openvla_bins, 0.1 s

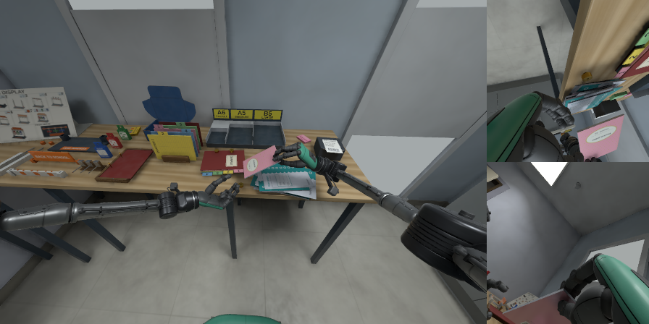R 122 -10 587, -93 9 35, -31 -71 -63, 0, tips 15 39 124, 23 53 126, 6 53 125, -11 43 56, -22 42 51. L -42 73 594, 76 -63 18, -43 -69 -59, 41, tips 15 -19 124, 24 -75 125, 7 -75 125, -10 -40 66, -21 -39 60. Base. Head 3 38. Camera 1404, 0 -76 -65

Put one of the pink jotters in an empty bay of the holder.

128 128 128 128 128 128 0 128 128 128 128 128 128 128 128 128 128 128 128 128 128 128 131 130 131 127 131 123 86 128 128 128 128 128 128 128 128 128 128 128 128 128 128 128 128 128 128 128 128
